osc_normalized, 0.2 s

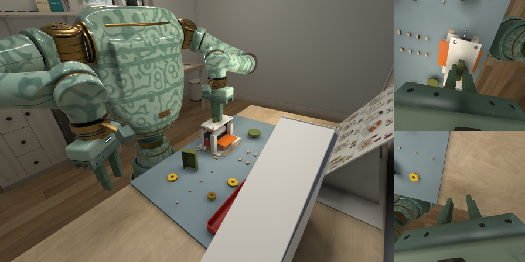R 367 -327 160, 0 0 -100, 50 -87 0, 31. L 348 100 142, -1 0 -100, -100 0 1, 13. Base. Camera 739 -423 450, -61 63 -49, 74 67 -7

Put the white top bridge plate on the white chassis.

[0.000, 0.000, 0.000, 0.000, 0.000, 0.000, 0.43, -0.002, 0.001, -0.034, -0.003, -0.013, -0.012, 0.99, 0.000, 0.000, 0.000]
